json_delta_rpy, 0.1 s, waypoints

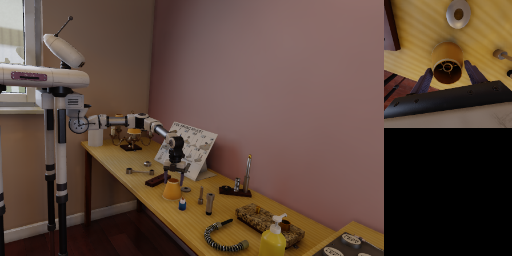R 600 -479 82, 0 -1 -100, 64 -77 1, 77. Base. Camera -162 -1518 637, 62 76 -19, 78 -62 9

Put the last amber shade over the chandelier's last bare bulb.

{"arm": {"position": {"x": -0.1, "y": 0.1, "z": 0.1}, "rotation": {"roll": 0.1, "pitch": -0.5, "yaw": -0.5}, "grip": 0.67}, "base": {"forward": 0.0, "left": -0.1, "turn_left": 0.0}}
